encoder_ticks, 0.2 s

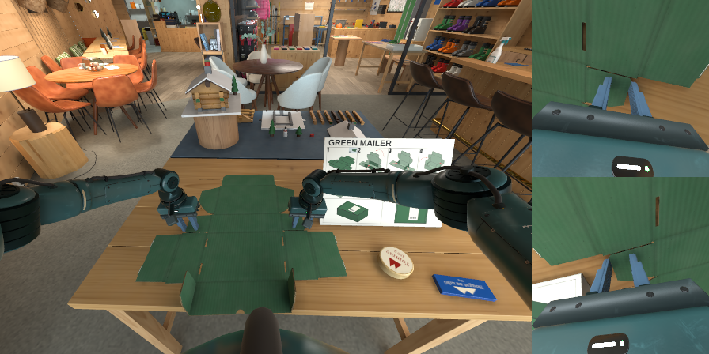R joints 79 21 -112 65 91 -54 46, 562 -127 16, 11 10 -99, 0 100 10, 32. L joints 77 33 -108 60 99 -60 25, 558 252 15, 1 -11 -99, 0 99 -11, 32. Torso joints 449. Base. Head -1 39. Camera 114 -1 588, 78 -1 -63, -2 -100 0
2949,2285,770,2784,3087,1434,2570,32,2925,2425,818,2732,3176,1368,2335,32,449,0,0,2048,2038,2491

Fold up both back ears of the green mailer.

2984,2249,734,2793,3078,1406,2624,30,2972,2414,765,2792,3129,1371,2430,30,450,0,0,2048,2038,2492
